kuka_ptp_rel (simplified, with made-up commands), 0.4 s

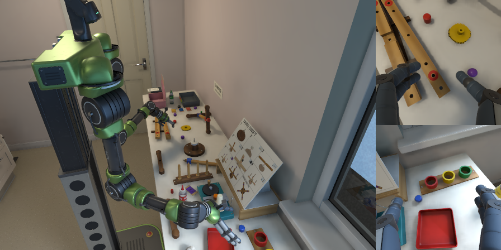R joints 49 -8 112 59 -87 45, 478 -451 172, 73 -23 -64, -31 -95 0, 126, tips 0 -75 146, 12 74 147, -12 74 147. L joints 49 -12 112 41 -72 75, 413 498 108, 35 43 -83, 76 -65 -2, 64, tips 0 41 146, 12 -39 147, -12 -40 147. Torso joints 748. Base. Camera 152 -980 996, 23 83 -51, 96 -28 -2

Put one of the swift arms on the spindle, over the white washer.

L: PTP_REL {A1 8.24, A2 6.61, A3 -8.54, A4 -4.31, A5 4.45, A6 12.64}
